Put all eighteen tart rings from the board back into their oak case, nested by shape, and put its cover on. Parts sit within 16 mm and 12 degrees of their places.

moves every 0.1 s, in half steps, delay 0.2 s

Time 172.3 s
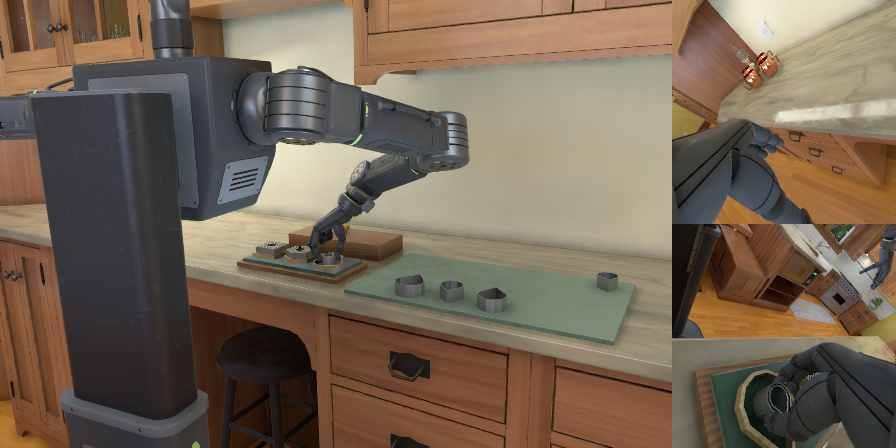C512 R491585561498600502400498499025t511521604i520559605m506558605r492536547l482535543e545516500 L336547586500600500532500405081t513510603i518411604m503410605r489410602l476412586e313499494

Rt501499500i500502500m499502500e499494504
R501500496t501499500i500502500m500502500
Rt501498500i500503500m500503500
Rt501493500i500506500m500506500r500498502l500499502
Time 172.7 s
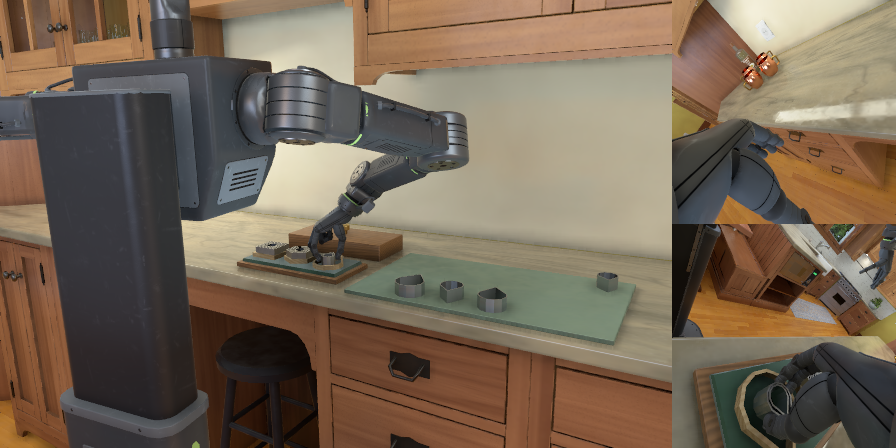C512 R491585561498600502400498499030t512518604i520562605m505560605r492536547l482535543e545516501 L336547586500600500532500405081t513510603i518411604m503410605r489410602l476412586e313499494

Rt500494500i500505500r500498503l500498503
Ri500502500r500498506l501498505
Rt500499500l500500503
Rl500500503
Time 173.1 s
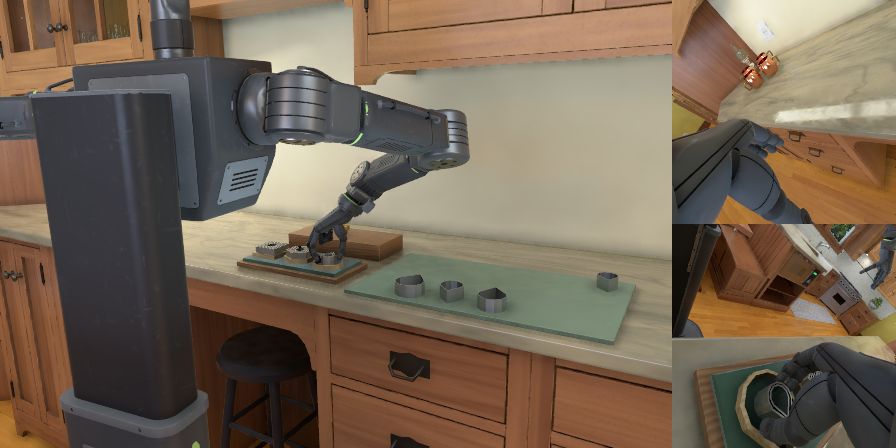C512 R491585561498600502400498499039t513514604i520567605m505565605r492535549l482534545e545515501 L336547586500600500532500405081t513510603i518411604m503410605r489410602l476412586e313499494

R501496499r500500502
R503484497500502500500r500500502l501499502
R506460497497504497500
R529450489497518497500t500494500i500505500m501506500
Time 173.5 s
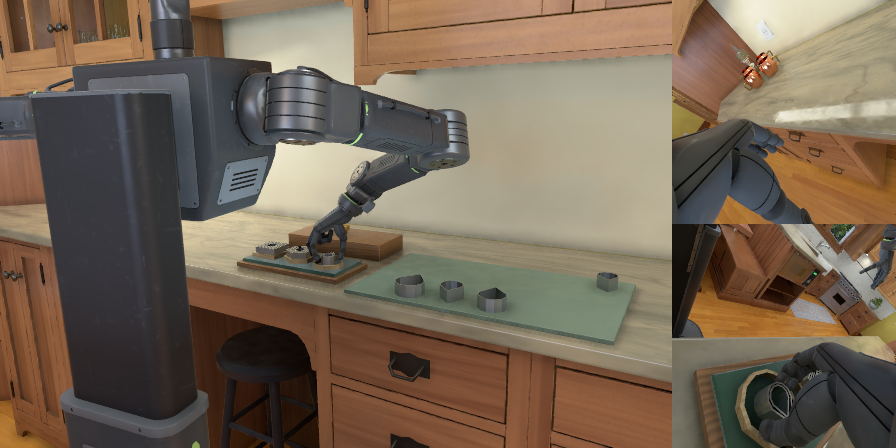C512 R491585561498600502400498499041t513512604i520566605m505566605r492534553l482533549e545515501 L336547586500600500532500405081t513510603i518411604m503410605r489410602l476412586e313499494

R567456478497542497500i500506500
R602472466499562499500e557466406
R622486460499576499500e556472389
R630494457499580501500e549474382
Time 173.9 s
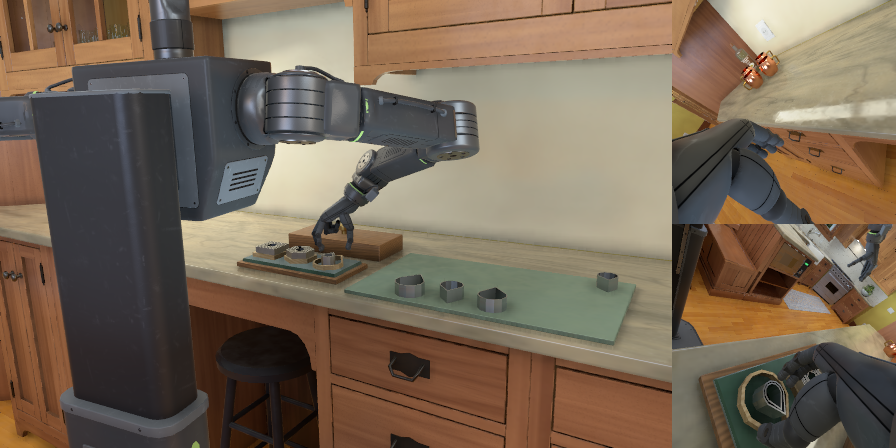C512 R497578559500600501401500513050t512508604i520571605m506571605r492534555l482533550e549512497 L336547586501600500532500405081t513510603i518411604m503410605r489410602l476412586e313499494

R633496457499582501500e539478384
R634498458500582500500e531478384
R631500458500582500500e521480394
R631500458500582500500
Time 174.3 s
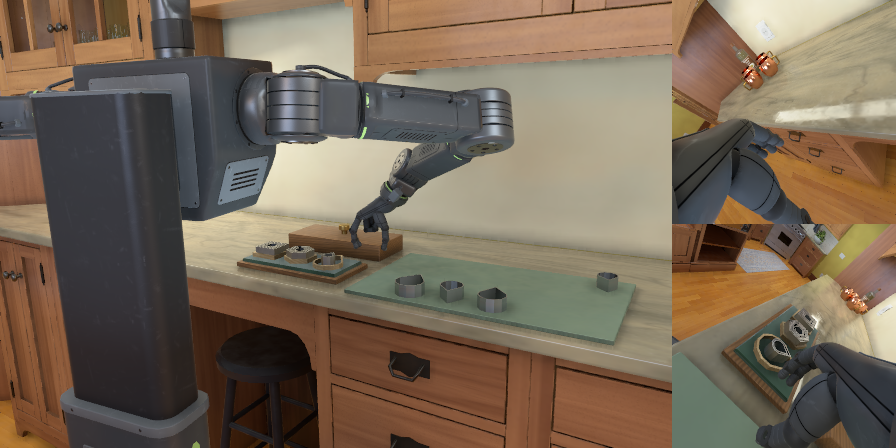C512 R518577552500600500416500554053t512507604i520572605m506572605r492534555l482533550e557507478 L337547585500600500532500405081t513510603i518411604m503410605r489410602l476412586e313499494

R631500458500582500500
R633500457501584499500
R633498457501584499500
R631498458501582499500
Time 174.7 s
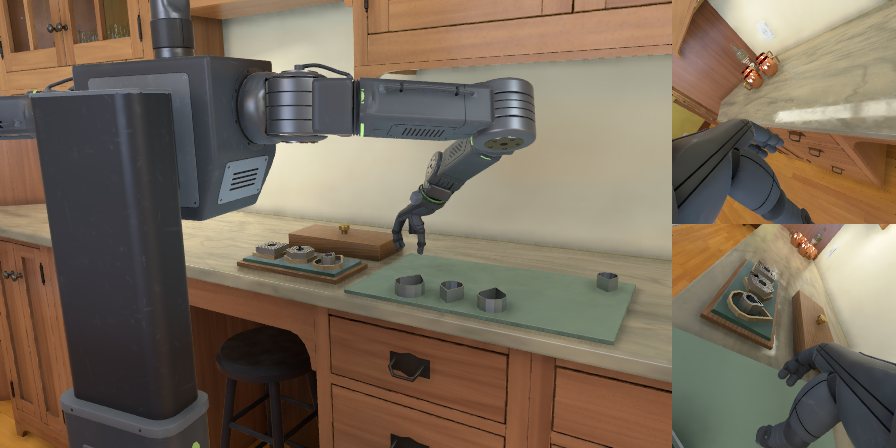C512 R540577546500600500450500586053t512507604i520572605m506572605r492534555l482533550e560504461 L337547585500600500532500405081t513510603i518411604m503410605r489410602l476412586e312499494

R633498459500582500500
R633500459500582500500
R634500458499584499500
R633500459500584497500
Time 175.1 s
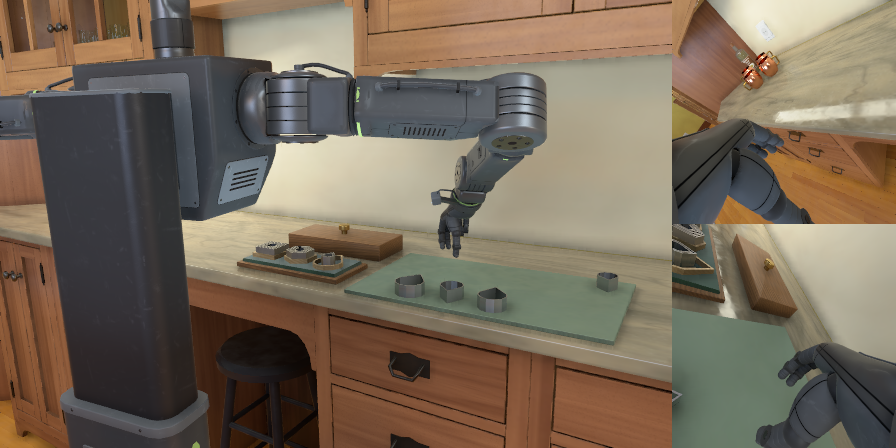C512 R561577539499600500494500600053t512507604i520572605m506572605r492534555l482533550e560503450 L337547585500600500532500405081t513510603i518411604m503410605r489410602l476412586e312499494

R633498459500582497500
R634498458500582497500e501494496
R634500458500584497500
R634498461500584497500
